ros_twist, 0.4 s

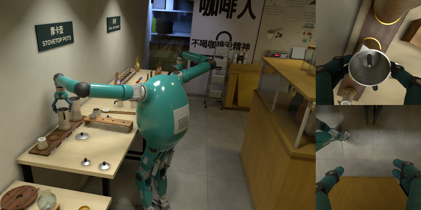R 196 -491 1107, -1 -1 -100, 58 -82 0, 100, tips 0 -60 145, 12 58 146, -12 58 147. L 447 524 1009, 0 1 -100, -61 -79 -1, 69, tips 0 47 145, 12 -38 146, -12 -40 146. Base. Camera -1048 1248 1734, 60 -70 -39, -75 -66 5

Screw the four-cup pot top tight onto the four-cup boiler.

right_twist: {linear: {x: 0.000, y: 0.000, z: 0.000}, angular: {x: 0.00, y: 0.00, z: 0.00}}
right_gripper: {position: 0.101}
right_thumb: {thumb_x: 0.000, thumb_y: 0.000, thumb_z: 0.000}
right_index: {index_x: 0.000, index_y: 0.000, index_z: 0.000}
right_middle: {middle_x: 0.000, middle_y: 0.000, middle_z: 0.000}
left_twist: {linear: {x: -0.001, y: -0.006, z: 0.002}, angular: {x: -0.01, y: 0.02, z: -1.68}}
left_gripper: {position: 0.054}
left_thumb: {thumb_x: 0.000, thumb_y: 0.000, thumb_z: 0.000}
left_index: {index_x: 0.000, index_y: 0.000, index_z: 0.000}
left_middle: {middle_x: 0.000, middle_y: 0.000, middle_z: 0.000}
cmd_vel: {linear: {x: 0.000, y: 0.000}, angular: {z: 0.000}}
